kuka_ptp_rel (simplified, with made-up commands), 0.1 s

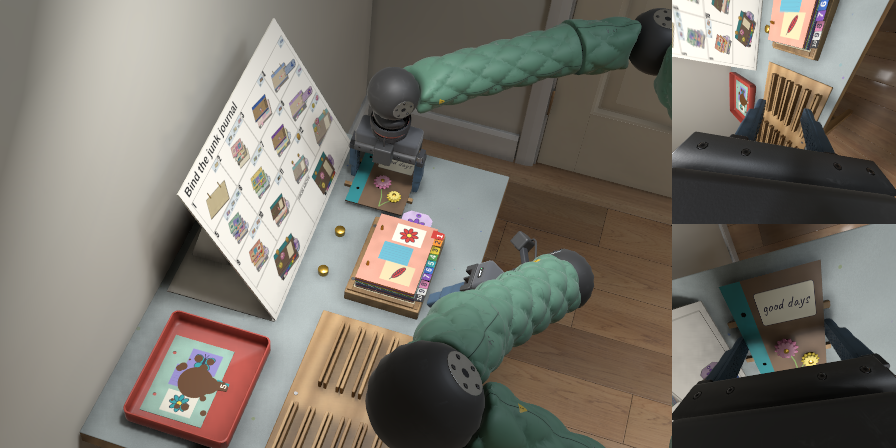R joints 93 50 -91 101 -88 91 -49, 799 -273 8, 0 0 -100, -98 -18 0, 104. L joints 137 23 -118 141 73 -78 38, 550 25 132, 70 12 -71, -70 -12 -71, 50. Torso joints 450. Base. Camera 276 971 1524, 28 -56 -78, -88 -48 3

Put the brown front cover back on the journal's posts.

R: PTP_REL {A1 0.16, A2 -0.01, A3 0.11, A4 -0.04, A5 0.15, A6 0.21, A7 -0.02}
R: GRIP(93.9)
